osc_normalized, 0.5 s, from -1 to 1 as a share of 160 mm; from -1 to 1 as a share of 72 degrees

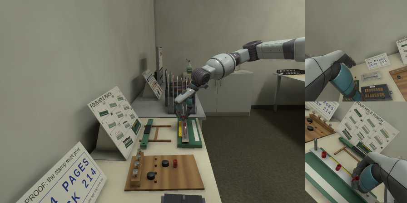R 612 -520 85, -7 0 -100, 100 -2 -7, 8, tips 21 43 154, 34 71 155, 9 71 154. L 724 149 590, 0 0 -100, -99 -12 0, 119, tips 22 14 152, 30 -130 154, 6 -130 154. Camera 868 541 479, -7 -96 -26, -100 8 -4

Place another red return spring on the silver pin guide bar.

[0.015, 0.004, -0.049, -0.002, 0.086, -0.001, 1.00, 0.000, 0.000, 0.000, 0.000, 0.000, 0.000, 0.000, 0.000, 0.000, 0.001, 0.000, 0.000, 0.000, 0.000, 0.000, -1.00, 0.000, 0.000, 0.000, 0.000, 0.000, 0.000, 0.000, 0.000, 0.000]
